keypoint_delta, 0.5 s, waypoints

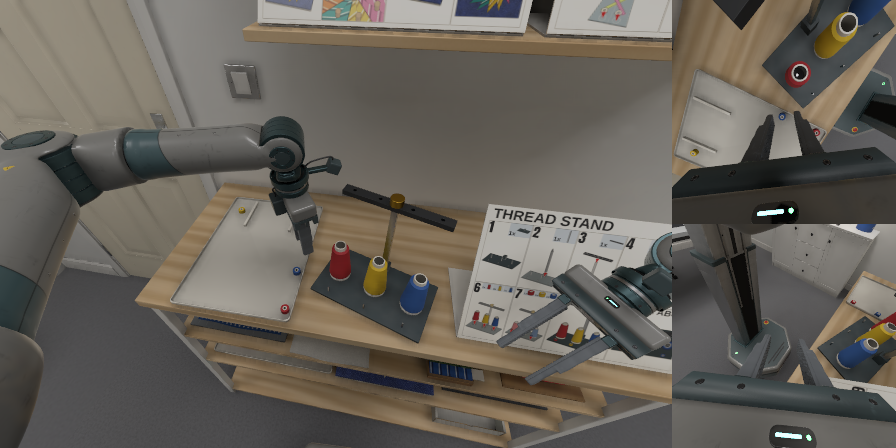R 296 477 166, -72 64 -28, -36 0 93, 49. L -75 493 432, 5 100 6, 42 3 -91, 37. Base. Head 6 45. Camera 623, 0 71 70, 100 0 0

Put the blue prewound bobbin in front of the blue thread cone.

R500500500 L474547507469499488511502490 B500500500
